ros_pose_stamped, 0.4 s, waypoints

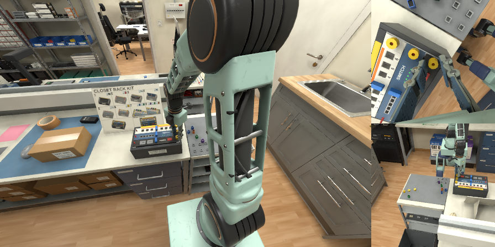R 425 76 136, 0 0 -100, -77 -64 0, 29. Base. Camera -2 118 676, 67 -14 -72, -21 -98 0
pose: {position: {x: 0.4248, y: 0.0756, z: 0.1364}, orientation: {x: 0.906, y: -0.424, z: -0.002, w: 0.001}}
gripper: {position: 0.0286}
base: {forward: 0.0000, left: 0.0000, turn_left: 0.000}

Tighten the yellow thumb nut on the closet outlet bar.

pose: {position: {x: 0.4245, y: 0.0755, z: 0.1366}, orientation: {x: 0.993, y: -0.117, z: -0.002, w: 0.002}}
gripper: {position: 0.0000}
base: {forward: -0.0001, left: 0.0001, turn_left: 0.000}
